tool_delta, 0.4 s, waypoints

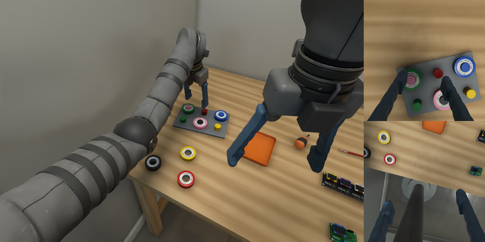R 157 287 198, 0 100 0, 100 0 -8, 124. L 59 502 633, 13 98 15, 76 0 -65, 68. Camera 580, 0 70 71, 100 0 0

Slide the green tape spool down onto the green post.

R500500500500500500500 L484470513496497520500
